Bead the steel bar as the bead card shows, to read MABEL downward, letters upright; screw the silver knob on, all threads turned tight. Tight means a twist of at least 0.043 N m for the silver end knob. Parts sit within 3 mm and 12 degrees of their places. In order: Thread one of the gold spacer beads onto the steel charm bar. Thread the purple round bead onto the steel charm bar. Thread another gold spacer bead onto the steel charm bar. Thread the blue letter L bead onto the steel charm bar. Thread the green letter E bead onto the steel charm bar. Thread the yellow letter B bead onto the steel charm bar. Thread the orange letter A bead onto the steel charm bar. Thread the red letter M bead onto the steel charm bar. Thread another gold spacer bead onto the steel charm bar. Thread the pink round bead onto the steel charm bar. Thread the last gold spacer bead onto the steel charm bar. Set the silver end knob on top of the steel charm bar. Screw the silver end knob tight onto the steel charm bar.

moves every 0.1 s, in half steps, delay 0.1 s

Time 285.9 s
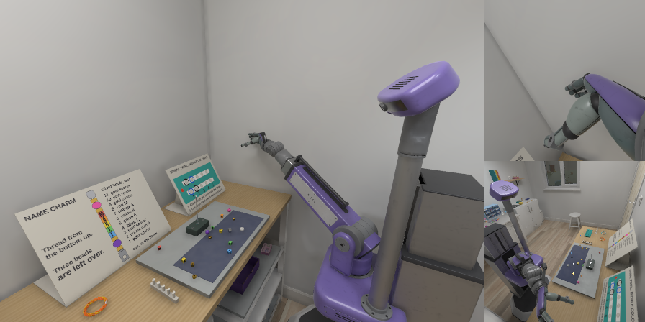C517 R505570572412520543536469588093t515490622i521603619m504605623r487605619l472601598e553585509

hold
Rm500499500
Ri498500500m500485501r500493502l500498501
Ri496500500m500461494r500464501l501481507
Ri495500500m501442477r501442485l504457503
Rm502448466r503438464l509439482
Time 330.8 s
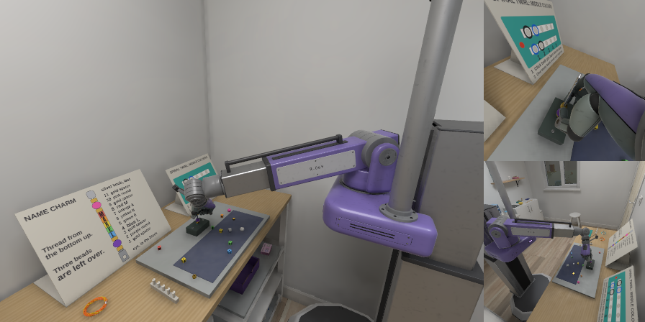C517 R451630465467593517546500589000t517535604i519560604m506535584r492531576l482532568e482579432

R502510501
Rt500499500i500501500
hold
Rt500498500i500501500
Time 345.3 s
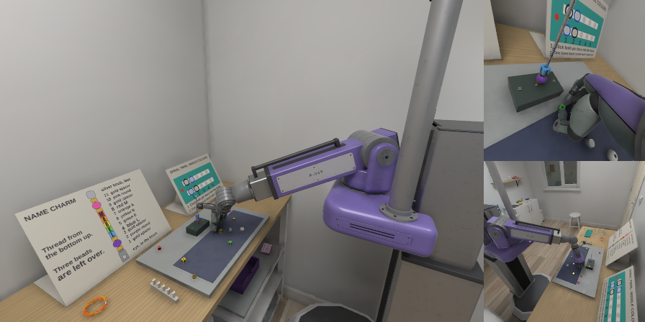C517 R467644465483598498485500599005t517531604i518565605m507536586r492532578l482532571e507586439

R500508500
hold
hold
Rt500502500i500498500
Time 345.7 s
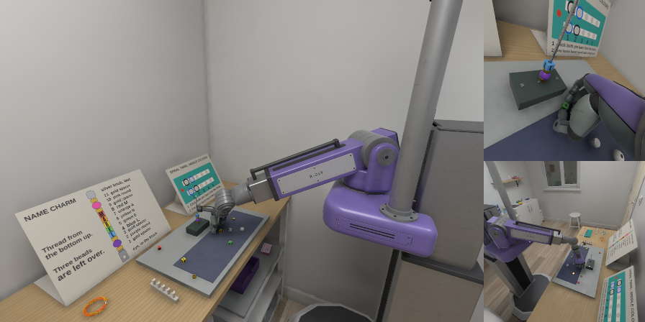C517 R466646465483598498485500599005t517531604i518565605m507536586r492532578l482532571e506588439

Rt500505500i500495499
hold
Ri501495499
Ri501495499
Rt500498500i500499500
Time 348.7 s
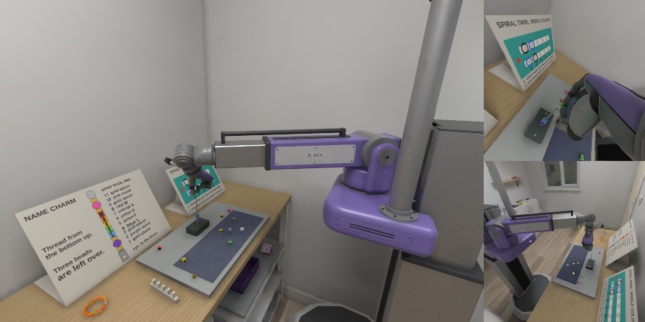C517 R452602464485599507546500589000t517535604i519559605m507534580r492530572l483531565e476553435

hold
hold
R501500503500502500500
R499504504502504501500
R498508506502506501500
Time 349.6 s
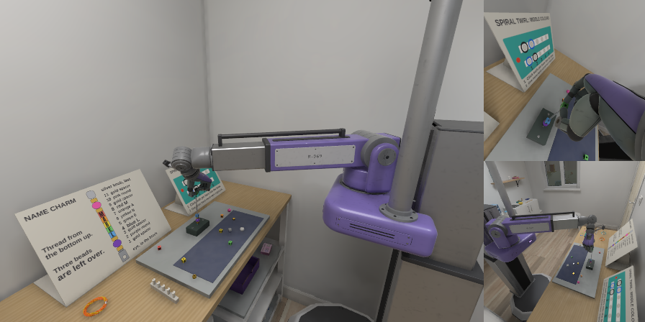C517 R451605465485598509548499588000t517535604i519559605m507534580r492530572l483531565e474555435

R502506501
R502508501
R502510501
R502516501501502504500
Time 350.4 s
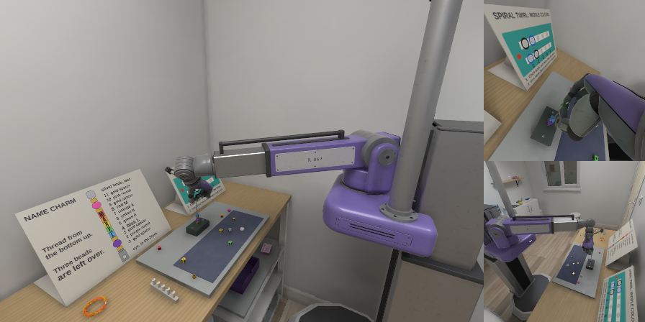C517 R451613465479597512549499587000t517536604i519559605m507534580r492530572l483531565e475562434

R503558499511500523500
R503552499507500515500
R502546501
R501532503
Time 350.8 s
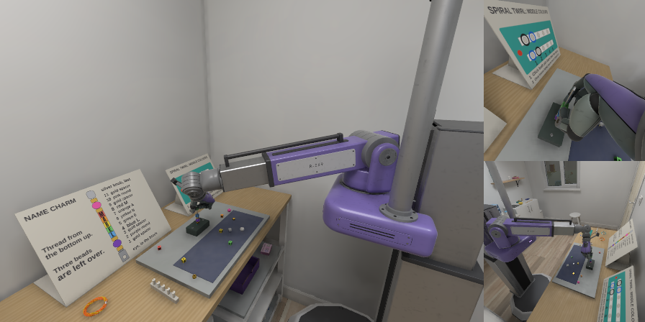C517 R451623465468593518549500587000t517536604i519559605m507534580r492530572l483531565e481573432

R501522503t501500500
R502510501i500499500
Rt500499500i500501500r500499500
Rr500499500
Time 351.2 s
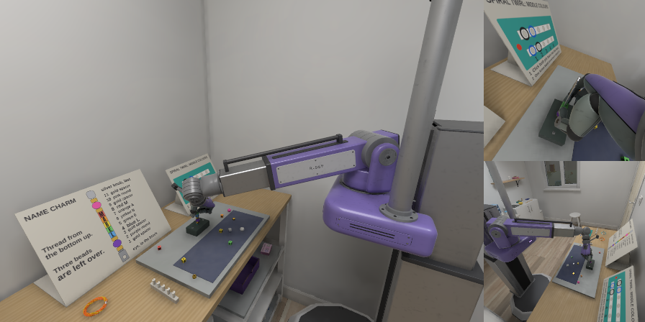C517 R450628465467593518549500587000t518535604i519559605m507534580r492530572l483531565e481577432

Rt499499500i500501500r500501500
Rt500499500i500501500r500501500
Rt500496501i499503500
Rt500493500i499507501m500501502r500500501l500500502
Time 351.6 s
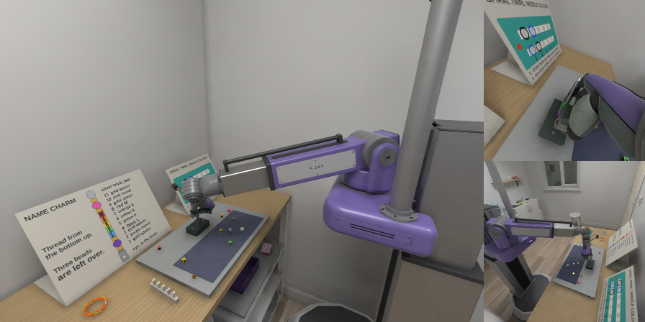C517 R451628465467593518549500587000t518534604i519561605m507534580r492530573l483531565e481577432

Rm500501503r499500503
Rt500497499r499501503l500500504
Ri500502500m500501503r499501503
Rm500501503r500501502l500501502
Rl500501502
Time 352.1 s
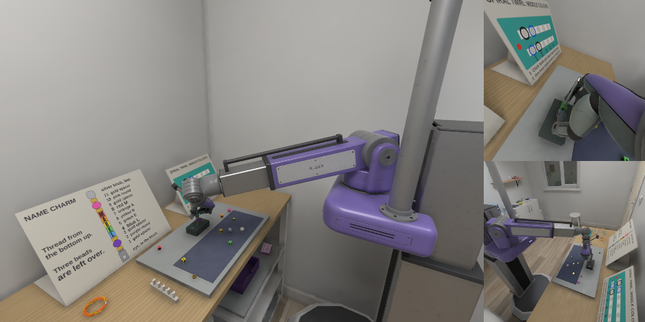C517 R450628465467593518549500587009t518528604i518567606m507536584r491531577l482531568e481577432

Rm499501502
Rl500501502
hold
Rm500500501
hold
R504496501500496500500
R506494500500488500500
R512490496501478503500
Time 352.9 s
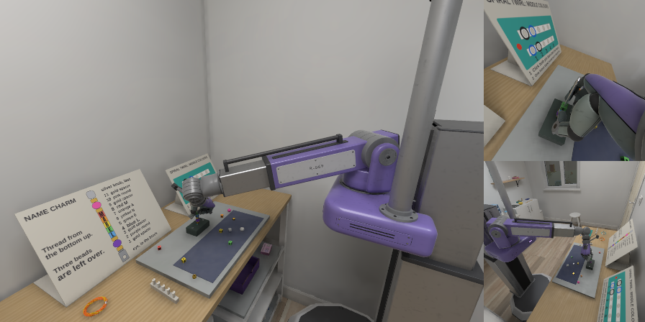C517 R451628465467593518548500587009t518528604i518568606m506536587r491532578l482532570e481577432

R516488491501468503500
R520484484501458503500
R526482475501448504500
R530482457501440504500
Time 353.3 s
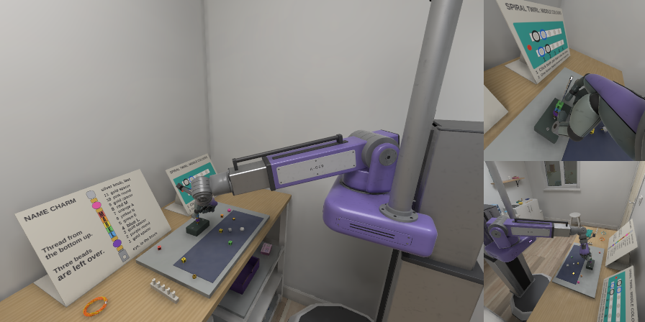C517 R453626463464592512530500595009t518528604i518568606m506536587r491532578l482532570e490576431

R529488440500436506500
R519500420498436506500t500502500i500499499
R505514405498436506500i500497499m500499498r500499498l501500499
R492530396499436504500t500501500i500498499m500500499r500499500l500500501
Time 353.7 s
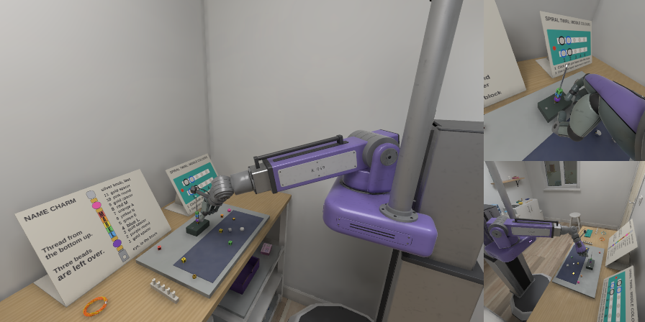C517 R457624452459591496490500600009t518528604i518568606m506536587r491532578l482532570e508574429

R479542395499434504500l500500501
R473546406497438503500t500502499i500498499m500499498r500499498l501500499
R472544423497446503500t500501500i500499500m500500501r500501500l500500501
R477538437495454502500t500501500i500498500m500499500r500500498l501500499
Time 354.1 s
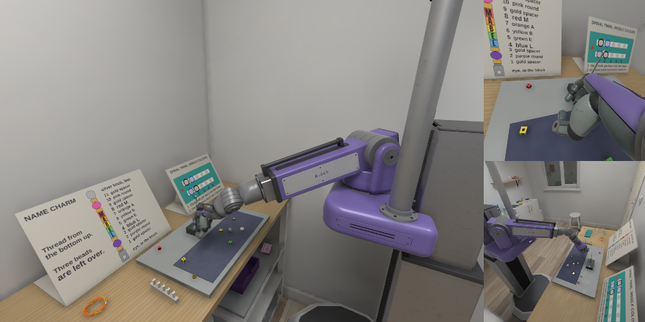C517 R454631431463590480450499587006t518529604i518566605m506536585r492531578l482532570e513580424

R482534449497462501500i500500501m500501502r500501501l500501501
R486526461497470501500
R489520471498480499500
R493512483498488499500
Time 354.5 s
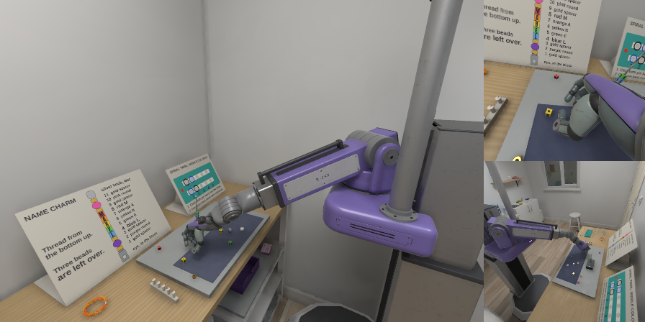C517 R450638421468590470430499571005t518531604i518565605m506536586r492532578l482532570e511586423

hold
hold
hold
R497506497
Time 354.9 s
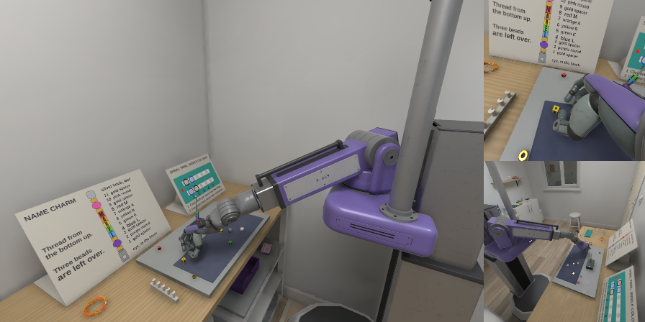C517 R449640418470590468426500567005t518531604i518565605m506536587r492532578l482533570e510587423

R494514492
R489520488497498501500
R489522488
R493520491
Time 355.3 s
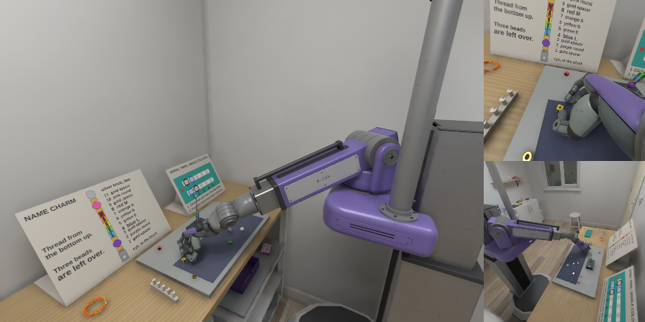C517 R448642416470589467425500567005t518531604i518565605m506536587r492532578l482533570e509589422

R496516494
R499510497
R500506500
hold
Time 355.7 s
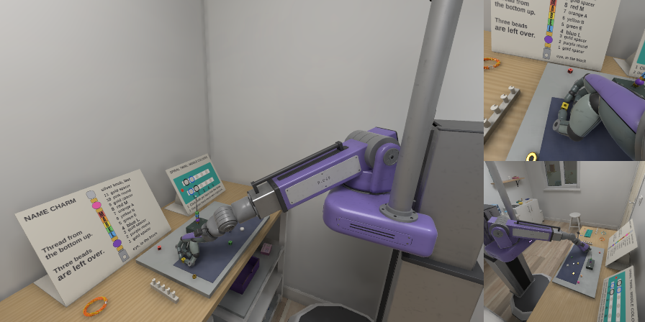C517 R447646415470589466425500566005t518531604i518565605m506536587r492532578l482533570e508592421

hold
Rt500501500i500498499
Rt500505500i501495499
hold
Ri501495499
Rt500502500i500495499
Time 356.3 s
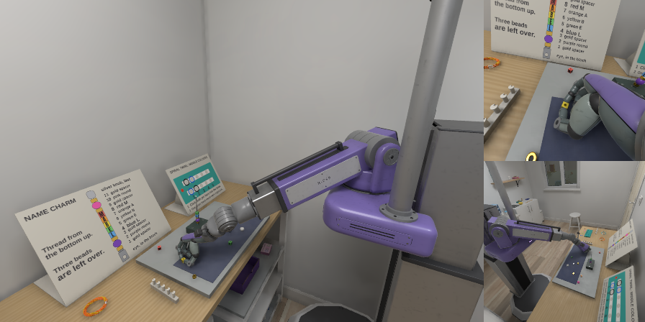C517 R447646415470589466425500566000t518534604i519561604m506536587r492532578l482533570e507593421

Rt500499500i500499500
Rt500499499i500499499m500499498r500499498l501499499
Rm500499496r500499496l501499497
Rt500502499i500497499m500498496
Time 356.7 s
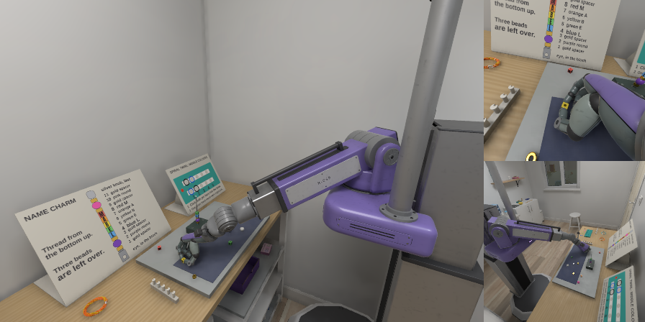C517 R447646415470589466425500567000t518534604i519559604m506536586r492531578l482532570e507593421

Rm500499496r500499496l501500497
Rm500499497r500499496l501500498
hold
Rl501500499
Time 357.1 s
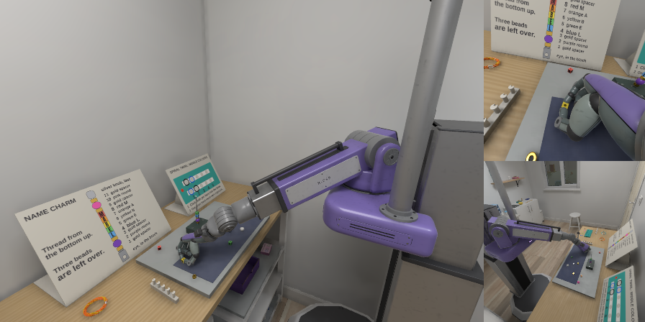C517 R447646415470589466425500566000t518535604i519558604m506535581r492530573l482532566e507593421

hold
R502492501500504500500
R501482503500510500500
R502468507500520500500
R502456513500530500500
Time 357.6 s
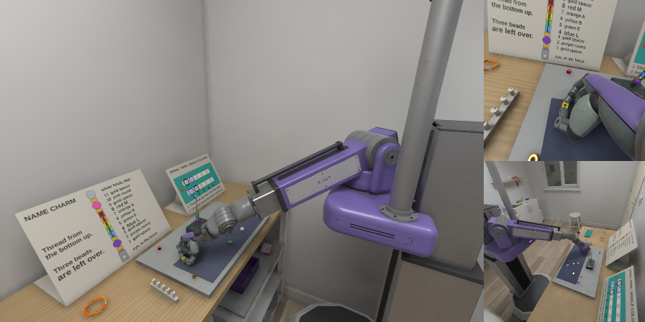C517 R447644415469589468428500570000t518535604i519559604m506534581r492530572l483531565e508592420

R505442523500540500500
R507428536502550501500
R510418552502558501500
R511414567502564501500
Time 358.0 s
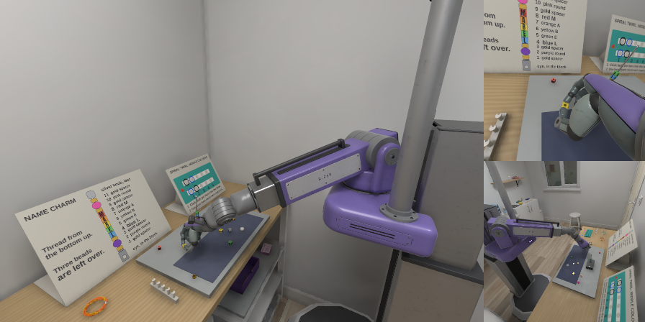C517 R447633421461589477450500587000t518535604i519559604m506534581r492530572l483531565e507583416

R513414579500566500500
R514418587500566500500
R515424592501566498500
R515432596503564499500
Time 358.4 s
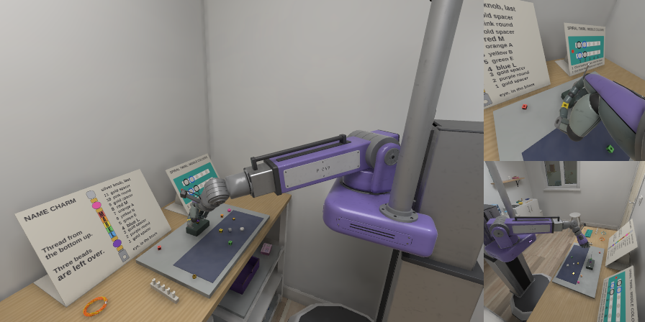C517 R450617436455589495490501600000t518535604i519559604m506534581r492530572l483531565e503570416

R515442592503560499500
R512454587502554501500
R511466573500546500500
R508476564500538500500
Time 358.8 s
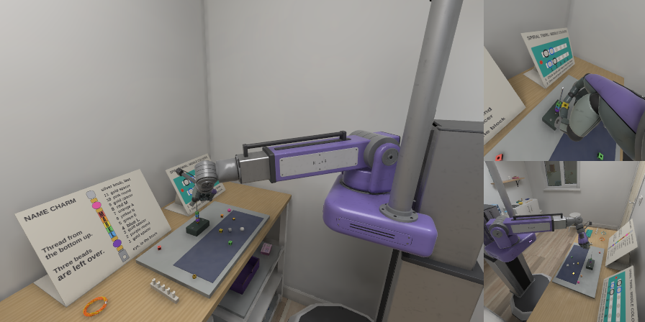C517 R452607452457589510524500597000t518535604i519559604m506534581r492530572l483531565e495561423

R506484551501530498500
R503490535503520499500
R503494522503512499500
hold
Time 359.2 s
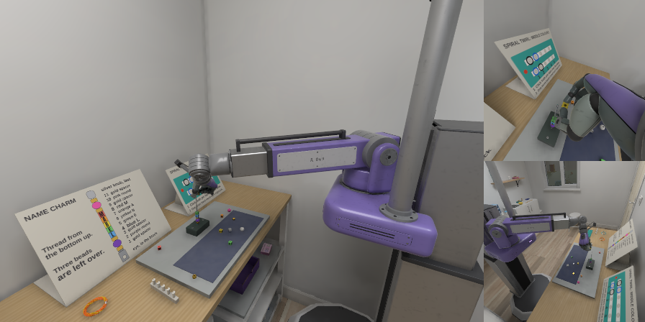C517 R453604463460590520544500590000t518535604i519559604m506534581r492530572l483531565e489558429

R502498505500502500500
hold
hold
R494500504500502500500
R489504507500504500500
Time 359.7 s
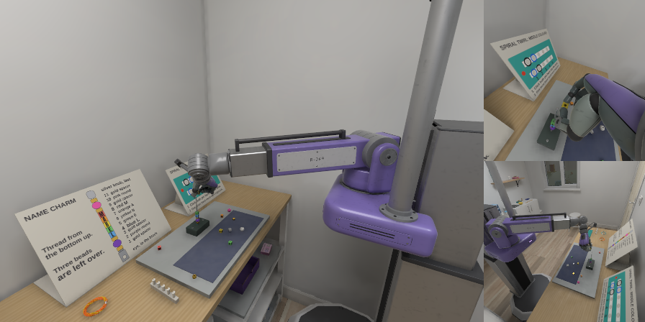C517 R453604463461590521546500589000t518535604i519559604m506534581r492530572l483531565e488558429

R486506510500506500500
R489506509
R494506506499504502500
R499506504
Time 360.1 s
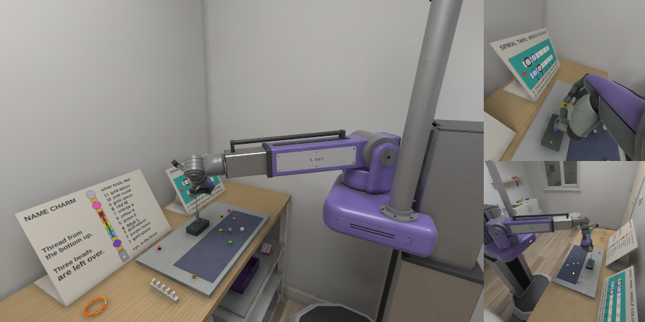C517 R451605465461590522548500587000t518535604i519559604m506534581r492530572l483531565e485559430

R501506503
R502506501
R502508501
R502512501
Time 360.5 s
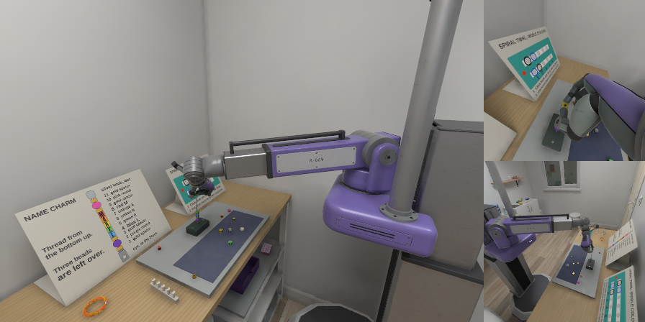C517 R450607465461589522549500587000t518535604i519559604m506534581r492530572l483531565e484561430

R502520501
R502530501
R502544501
R501556503
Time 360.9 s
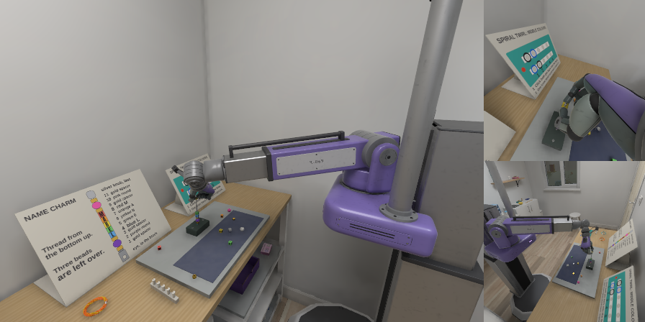C517 R450611465461589522549500587000t518535604i519559604m506534581r492530572l483531565e484564430

R502560501
R502550501
R504538501
R504524501m500500499
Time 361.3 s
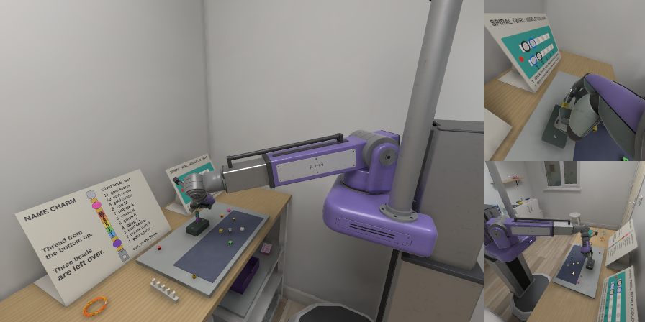C517 R450622465461589522549500587000t518535604i519559604m506534581r492530572l483531565e484573430

R502512501i500499500
Rt500499500i500501500m500500501r500500501l499500500
Rm500500501r500500501l500500501
Rt500498500i500501500r500500499l501500500
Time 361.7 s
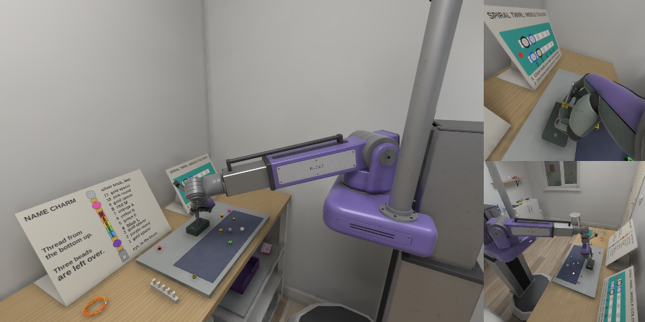C517 R450625465461589522549500587000t518535604i519559605m506534581r492530573l482531565e483576430

Ri500501500r500500499l501500500
Rt500496500i499503501
Rt500494500i499508501m500500502r500500501l500500502
Rm500501503r499501503
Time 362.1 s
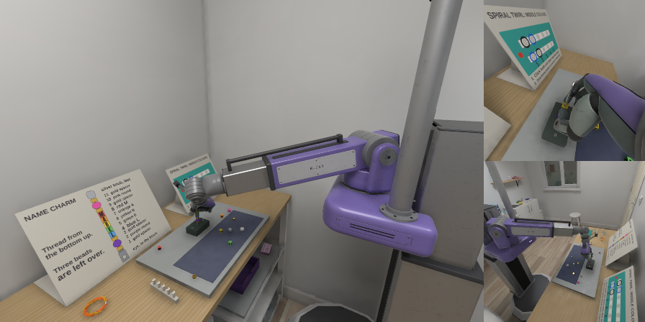C517 R450625465461589522549500587002t518531604i518561605m507534581r492530573l483531565e483576430

Rt500498500m500501503l500501502
Rm500501503r499501503l500501502
Rm500501503l500501502
Ri500500499r500500502l500501504
hold
Rl500500502
hold
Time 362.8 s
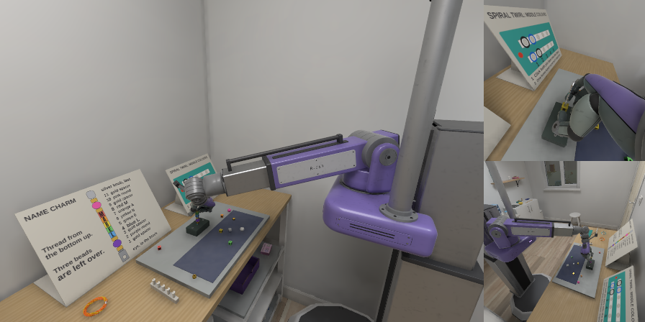C517 R450625465461589522549500587009t518528604i518568605m507536586r491531578l482532569e483576430

R508496501
R518492496500498500500
R533494497499494497500
R548506502498486495500
R559522518496476492500
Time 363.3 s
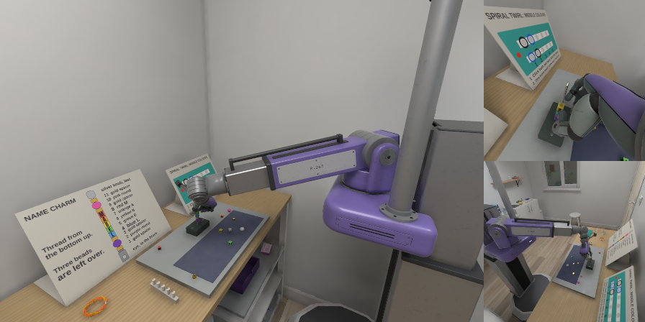C517 R453624464461590521548500588009t518528604i518568605m507536586r491531578l482532570e487575430

R567534540496466488500
R565540563493460483500
R558538577495460479500
R547534580495466479500t500502500i500497500
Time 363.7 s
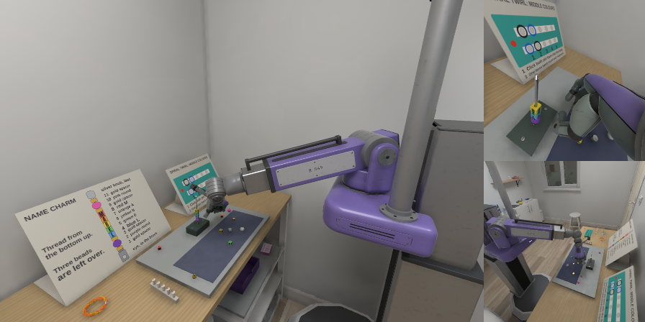C517 R465630471465593511529500596009t518528604i518568605m507536586r491531578l482532570e502578438

R538528573496474480500i500498500m500500499r500500498l501500500
R532526562498482482500t500501500i500499500m500500501r500500499l500500501
R527522550499488485500i500499500m499500500
R522520535499492489500t500501499i500498499m500499498r500499498l501500499
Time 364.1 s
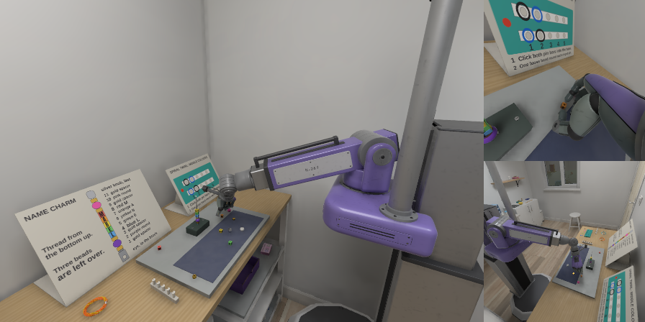C517 R473637484477597502510500599006t518530604i518566605m507536586r491531578l482532570e509581452

R517516523501494492500t500500501i500499500m500501500r501500500l501501501
R513510513t500501500i500498500m500500499r500500498l501500499
Ri500500501m500501502r500500501l500501501
R503500503501500498500m500500501l500500501
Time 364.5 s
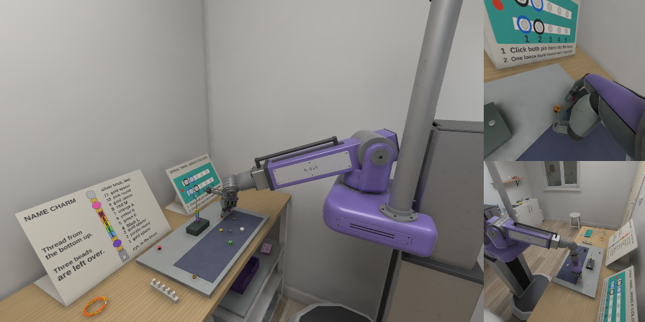C517 R476640489482598501506500600005t518530604i518565605m506536586r492531578l482532570e511583457

hold
hold
R497504501r500500499
R496512501499502502500
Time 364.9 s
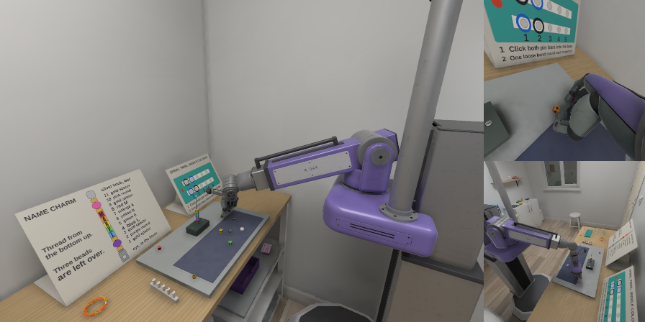C517 R476640489483599501506500600005t518531603i518565605m506536587r491531579l482532570e510583457

R494520500
R494522500
R496520501500502500500
R497516501
